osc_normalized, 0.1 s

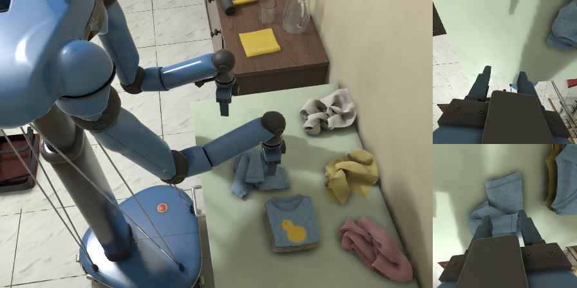R 516 -88 892, -1 1 -100, 0 -100 -1, 53. L 407 155 933, 0 1 -100, -29 -96 -1, 53. Base. Camera 297 -898 2172, 4 58 -81, 99 -13 -5

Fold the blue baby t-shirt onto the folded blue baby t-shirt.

[0.046, -0.039, -0.010, 0.000, 0.000, 0.000, -0.10, -0.008, -0.117, -0.021, -0.002, -0.001, -0.017, -0.08, 0.000, 0.000, 0.000]
